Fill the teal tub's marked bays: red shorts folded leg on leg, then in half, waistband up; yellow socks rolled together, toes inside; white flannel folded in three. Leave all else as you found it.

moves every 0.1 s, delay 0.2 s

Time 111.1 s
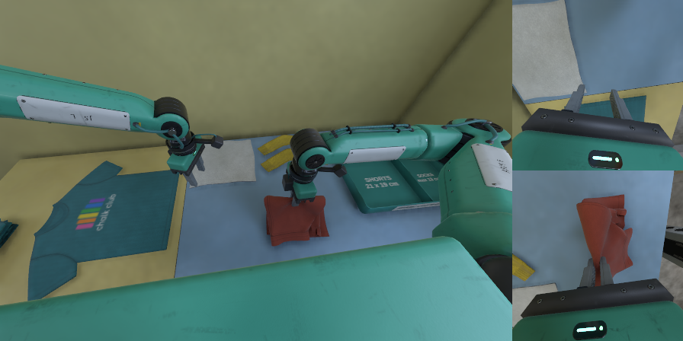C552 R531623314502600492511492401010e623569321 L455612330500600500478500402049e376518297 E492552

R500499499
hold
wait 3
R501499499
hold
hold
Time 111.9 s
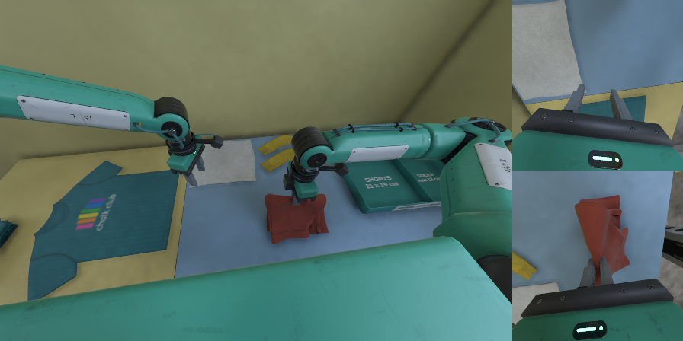C552 R531622314502600493511493401010e623569321 L455612330500600500478500402049e376518297 E492552

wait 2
R500493501498500500500
R501486503496500500500
R503479505495500500500
R505474506493500499500e502484500
R508472507491500499500
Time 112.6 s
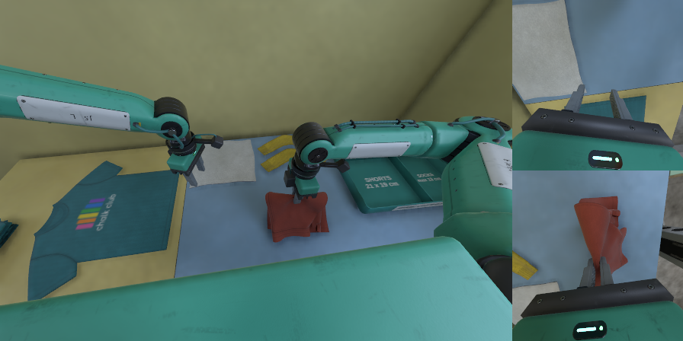C552 R532618315501599489511489401010e624566320 L455612330500600500478500402049e376518297 E492552

R510473509491500499500
R514476510493500499500
R517479511495500499500
R520481511496500499500
R522483510496500499500
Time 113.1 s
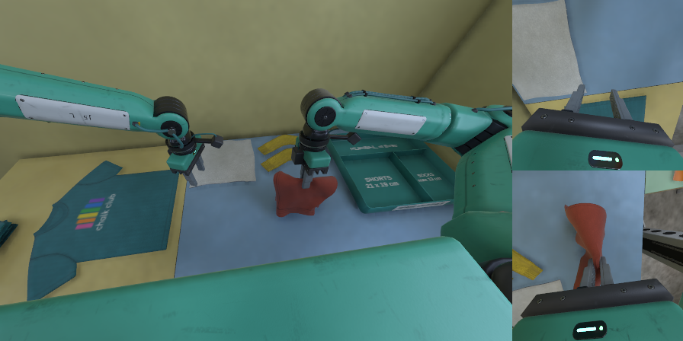C552 R538604320502597475511475404010e628559317 L455612330500600500478500402049e376518296 E492552

R524486510496500499500
R526489510497500499500
R527491509497500499500
R527493508497500499500
R527496508
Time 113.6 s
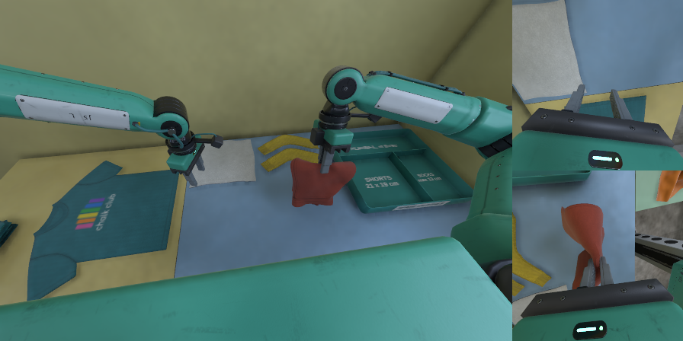C552 R550597325503595468511468406010e634558311 L455612330500600500478500402049e376518296 E492552

R528497508e513497484
R529497507e514496482
R528498506
R528499506
R528498507
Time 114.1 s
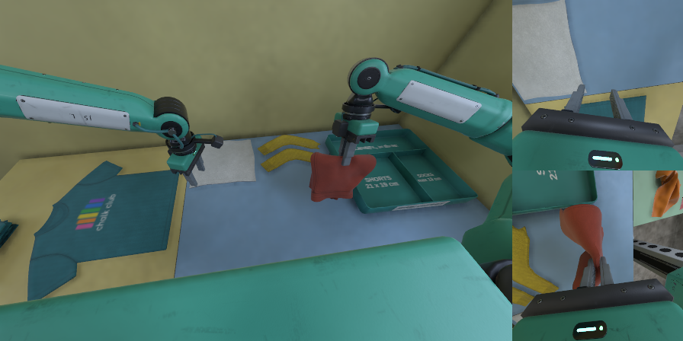C552 R565595330503594466511466407010e642557301 L455612330500600500478500402049e376518296 E492552

R528498507
R529498506
R529498505
R528498505
R528498505
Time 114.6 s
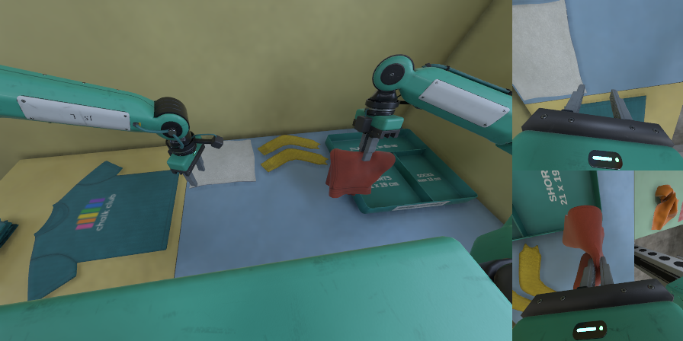C552 R583595334503594466511466407010e650557290 L455612330500600500478500402049e376518297 E492552

R528499505
R528500504
R529500504
R529501504
R528503504
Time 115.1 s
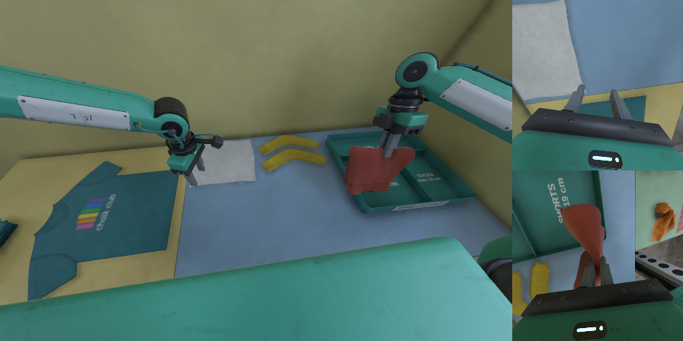C552 R600595337503594466511466407010e653557281 L455612330500600500478500402049e376518297 E492552

R528504505
R527505504
R525505503
R522504503
R517503502
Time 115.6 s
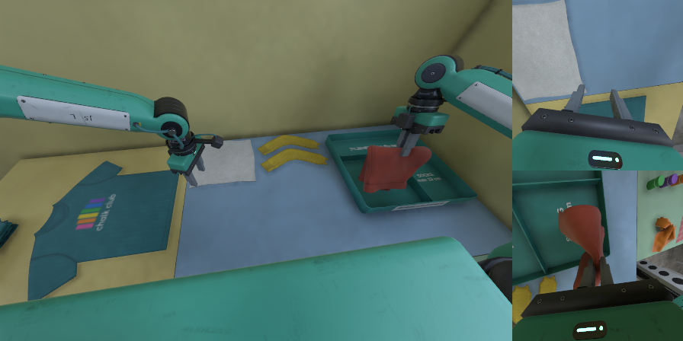C552 R616598340503594466511466407010e656558275 L455612330500600500478500402049e376518297 E492552

R512502501
R506500500
hold
hold
hold
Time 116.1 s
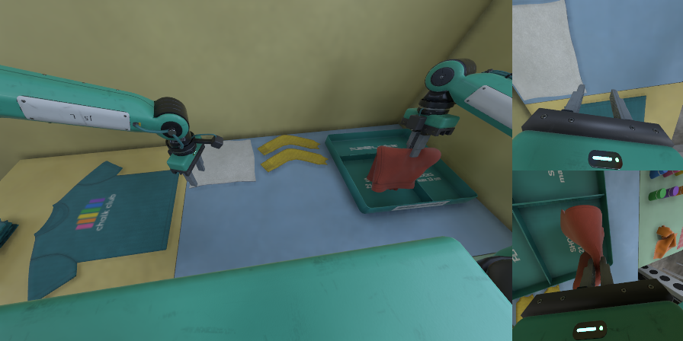C552 R623600341504594466511466407010e656558274 L455612330500600500478500402049e376518297 E492552

hold
hold
R498498498
hold
hold
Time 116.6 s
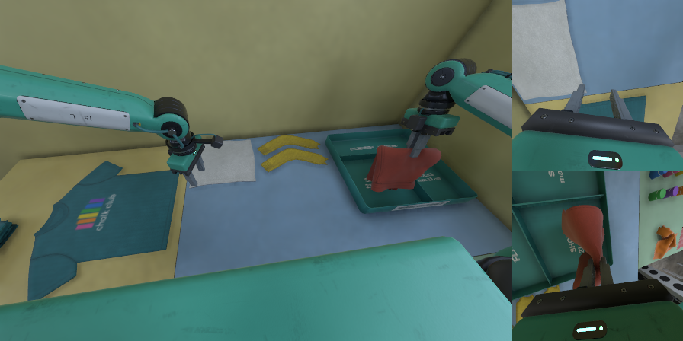C552 R623600341504594466511466407010e656558274 L455612330500600500478500402049e376518297 E492552

R499498499
hold
hold
R499498499
hold
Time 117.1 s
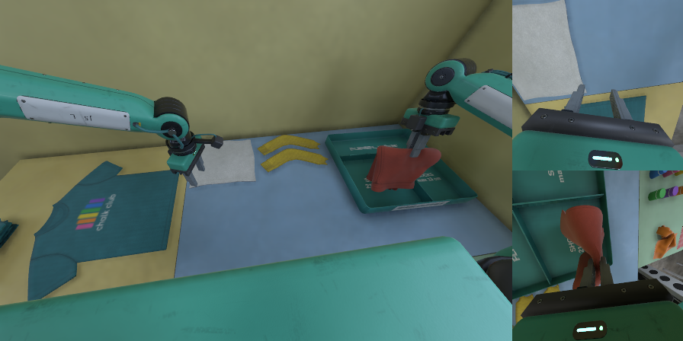C552 R623600341504594466511466407010e656558274 L455612330500600500478500402049e376518297 E492552

hold
hold
hold
hold
hold
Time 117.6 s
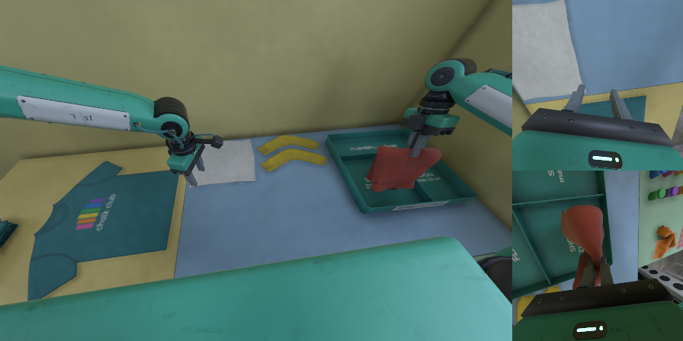C552 R623599341504594466511466407010e656558274 L455612330500600500478500402049e376518297 E492552

hold
hold
hold
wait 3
R500497494
R501495489501500500500
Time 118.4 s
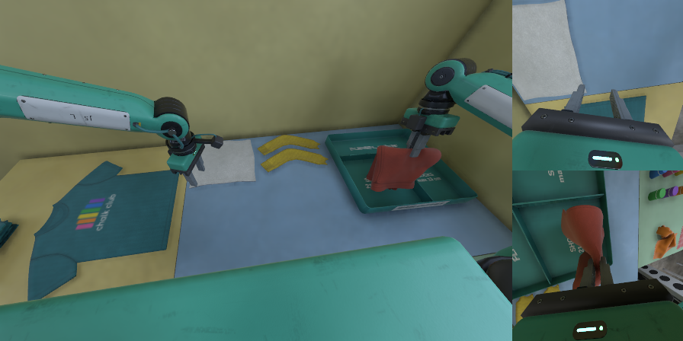C552 R623600341504594466511466407010e656558274 L455612330500600500478500402049e376518297 E492552

R502493483503500500500
R503491479503500500500
R503491477503500501500
R503493477503500501500
R503495476504500500500
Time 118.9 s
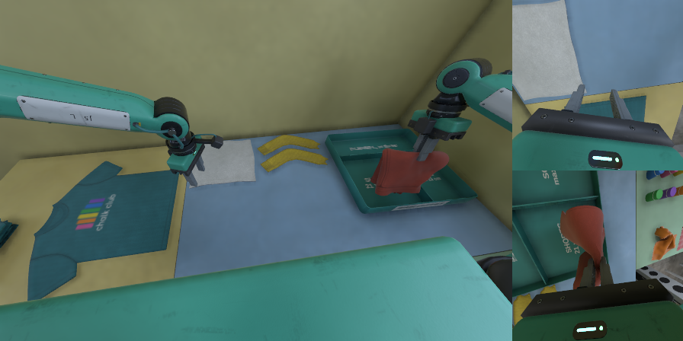C552 R624597334504595469511469406010e658557266 L455612330500600500478500402049e376518297 E492552

R502496476503500500500
R502496476503500501500
R502498476503500501500e503501474
R503499475502500500500e502502474
R503499476502500500500e501501473
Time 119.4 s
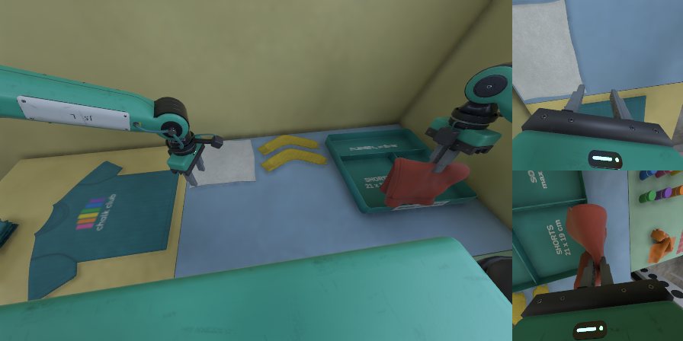C552 R626595322503597476511476404010e661554250 L455612330500600500478500402049e376519297 E492552

R502500476502501500500e501501472
R502501476502501500500e499500472
R502501476503500501500e497496470
R502503476e496489470
R502507478501500500500e496486472
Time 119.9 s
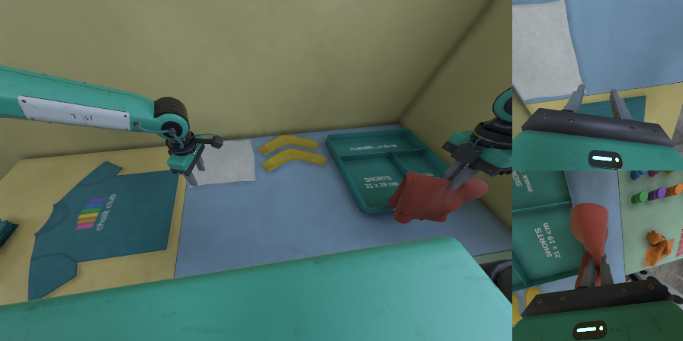C552 R628596308502598481510481402010e660555230 L455612330500600500478500402049e376519297 E492552

R502512482e495485480
R501516491499500500500
R499517500498500500500
R497515510498500500500
R497512516498500499500
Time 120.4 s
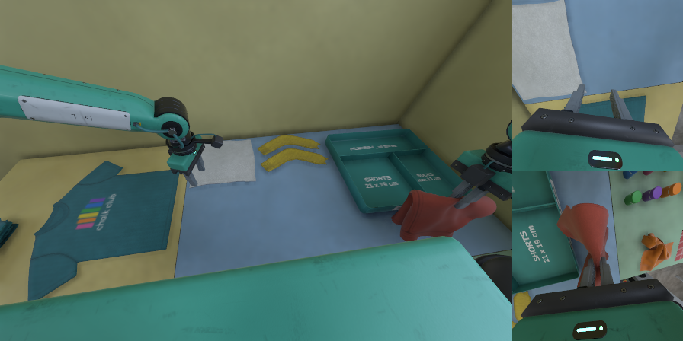C552 R629602299502598482510481402010e658549222 L455612330500600500478500402049e376519297 E492552

R496508520497500499500
R496505521497500500500
R496504522498500500500
R496503522498500499500
R496502522498500499500
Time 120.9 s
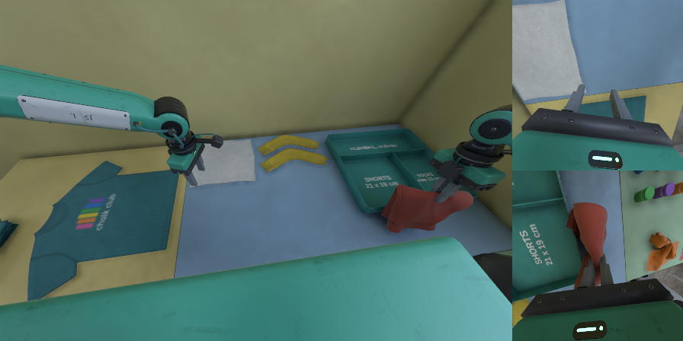C552 R628608308502597476510476403010e660550235 L455612330500600500478500402049e376518297 E492552

R496503522498500500500
R496505521497500500500
R496506520
R496507521498500499500
R496507521498500499500
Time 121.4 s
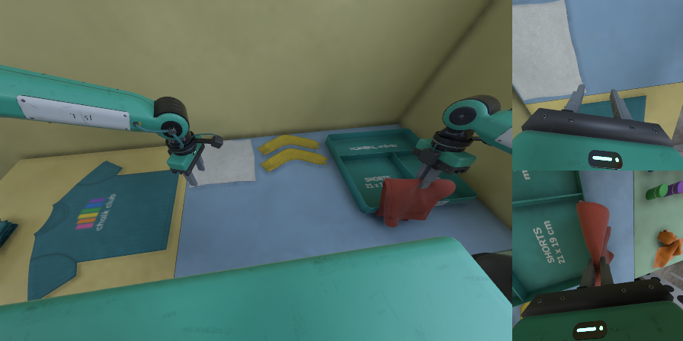C552 R626611321503596471510471405010e661554251 L455612330500600500478500402049e376518297 E492552

R496508521498500499500
R496508520498500500500
R496509519
R497510519499500499500e494505524
R497511519e493503524
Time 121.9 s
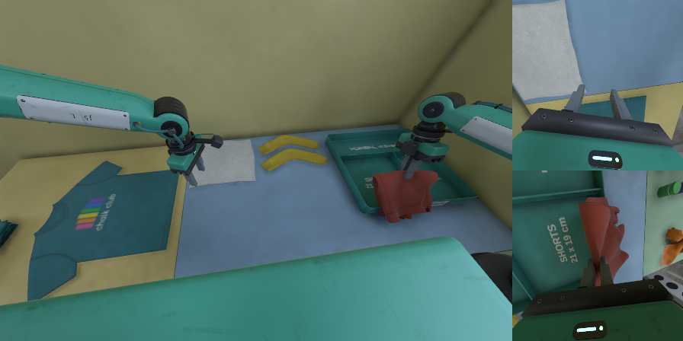C552 R624617334503594466510466406010e658559268 L455612330500600500478500402049e376518297 E492552

R496511519
R496512517
R497511514
R498508511
R499505507
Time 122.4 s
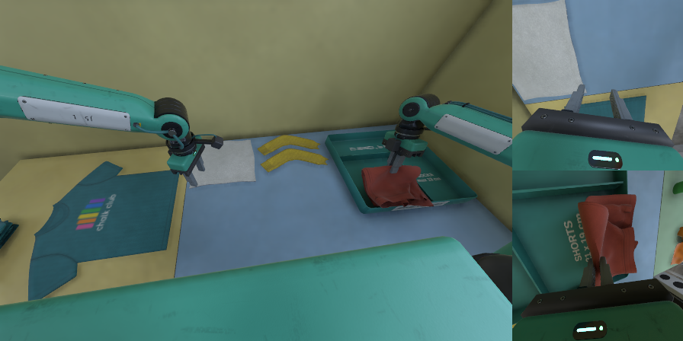C552 R623624344504594465510465407010e655561276 L455612330500600500478500402049e376519297 E492552

R499502503
hold
hold
hold
hold
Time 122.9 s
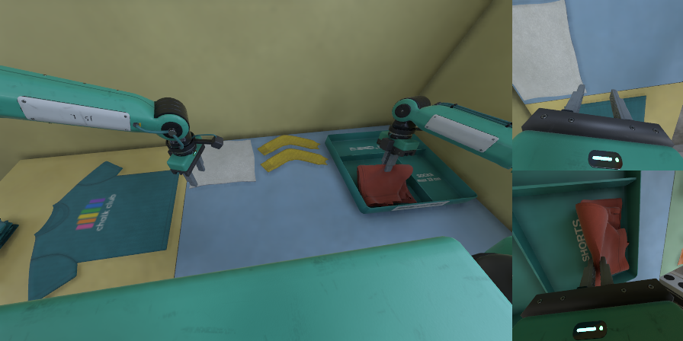C552 R623627348504594466510466407010e654563280 L455612330500600500478500402049e376519297 E492552

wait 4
R499501502
R499504505501499500500
R499507508502499501500
R499509511
R498510512502500500500
R498510511502500500500
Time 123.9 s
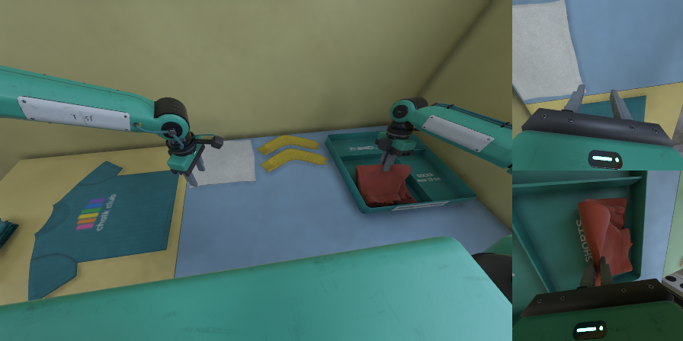C552 R623630351503594467511467406010e652564283 L455612330500600500478500402049e376519297 E492552

R498511510503500500500
R498512510504500500500
R498512509505500501500
R498512509505500501500
R498512507504500500500
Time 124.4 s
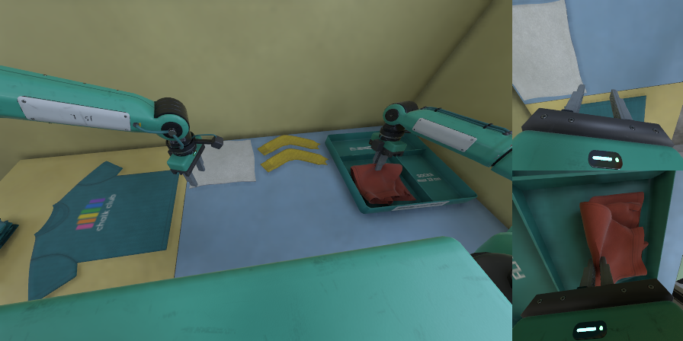C552 R622637357503596472511471405010e651567286 L455612330500600500478500402049e376519297 E492552

R498511505504500500500
R498508503504500501500
R499505502503500501500
R499502500502500500500
hold
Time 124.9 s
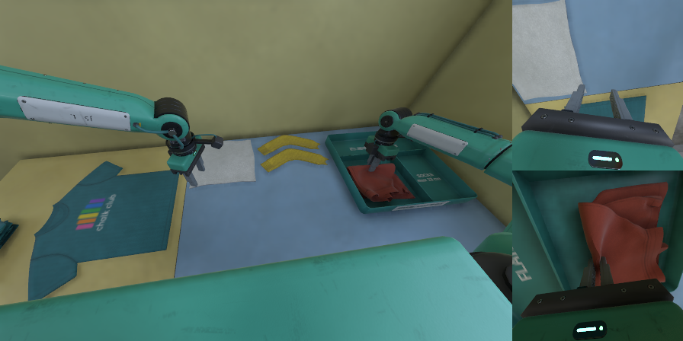C552 R622643360502598478511478403010e650568286 L455612330500600500478500402049e376519297 E492552

hold
hold
R500501502500500500515
R500501504499501499524
R499500505
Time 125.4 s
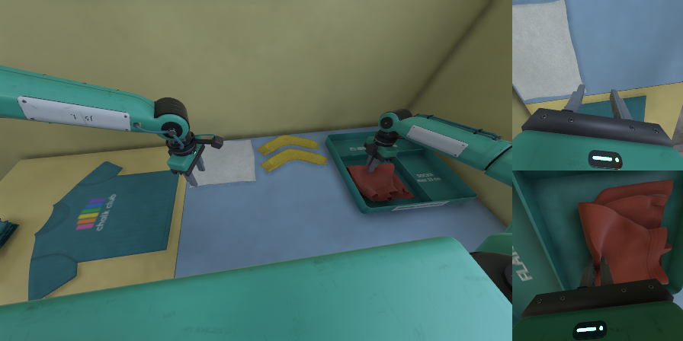C552 R622644361502598480511480403017e650568287 L455612330500600500478500402049e376519297 E492552

R499498506500500500508
R499496505
R499495503
R499491502
R499486502
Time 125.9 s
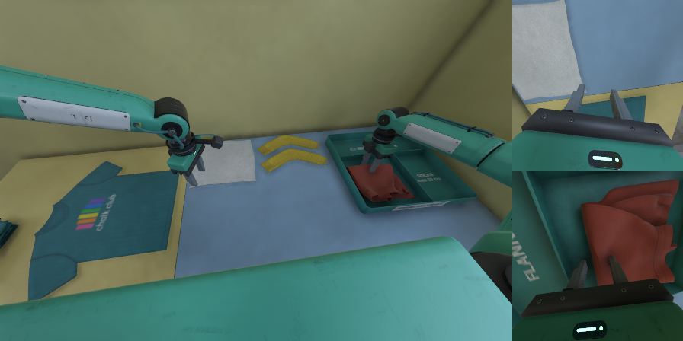C552 R621643364502598479511479403042e649569289 L455612330500600500478500402049e376519297 E492552

R498484502e499495503
R498482501500500500504e499492504
R496475501e499494503
R494469502501500500504e500493501
R490468500503502499500e501494499
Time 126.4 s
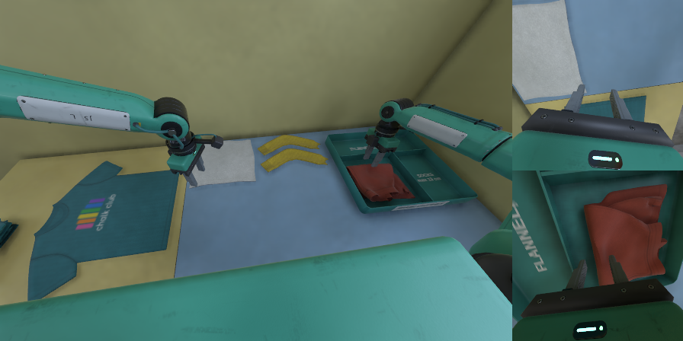C552 R621636365502598479511479403046e649566290 L455612330500600500478500402049e376518296 E492552

R485469498505503499500e502495497
R481472496505502500500e502495497
R478475496505502501500e501495499
R478479496504503500500
R479483496503502500505
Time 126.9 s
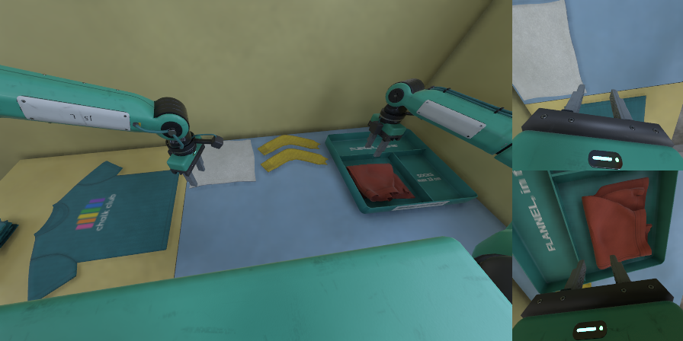C552 R613619365502599486507486401047e650563288 L455612330500600500478500402049e376518297 E492552

R482488496502501500500
R486491497502501500497
hold
hold
R499499499
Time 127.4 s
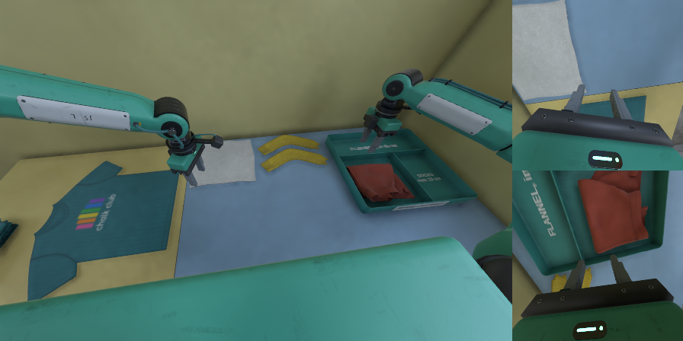C552 R604613364502600491504491400050e650561288 L455612330500600500478500402049e376518297 E492552

hold
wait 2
R496498501500504500500 L502499504500502500500
R492498504501508500500 L506500510500503500500
R488499507501512500500 L510501516500505500500
R486500509501515500503 L512501520500507500503
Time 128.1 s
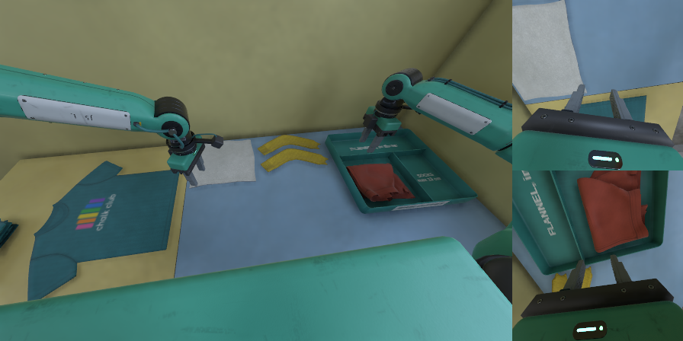C552 R603612365501600491500491400050e649562290 L456612331500600500476500403049e378519298 E492552

R485500510501517499500 L513501523501507500500
R484500510501517499495 L514501523501507500500
R485500509501517499500 L515502521500508500500
R486501509502517499500 L515503521500508500497
R486501509502517500500 L514504521501508500500e518507514
